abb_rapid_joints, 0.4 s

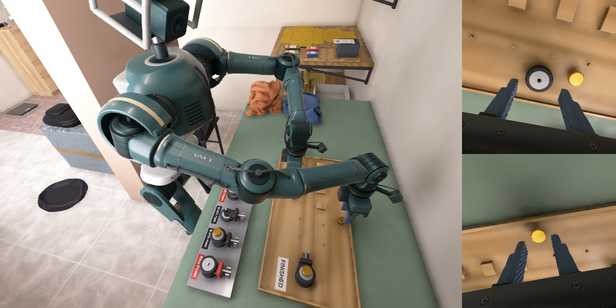R joints 74 5 -77 38 -109 85 -154, 613 -99 67, -1 -1 -100, 10 -100 1, 37. L joints 85 17 -104 93 -96 75 -101, 432 25 66, 0 1 -100, 3 -100 -1, 61. Torso joints 414. Base. Camera 423 -552 703, -27 68 -68, 95 30 -7
T_ROB_R: MoveAbsJ [74.3,5.1,-76.8,37.6,-109.1,85.2,-153.9], vmax, fine, tool0;
T_ROB_R: g_MoveTo 36.7;
T_ROB_L: MoveAbsJ [84.8,16.9,-104.5,92.9,-95.9,74.7,-100.6], vmax, fine, tool0;
T_ROB_L: g_MoveTo 60.9;
Set_torso [414.5];
Set_base [0.0,0.0,0.0];

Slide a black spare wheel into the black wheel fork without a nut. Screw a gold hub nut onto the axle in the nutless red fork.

T_ROB_R: MoveAbsJ [72.1,4.0,-77.5,35.2,-109.7,81.7,-154.8], vmax, fine, tool0;
T_ROB_L: MoveAbsJ [81.8,16.1,-105.9,90.5,-97.9,72.1,-101.4], vmax, fine, tool0;
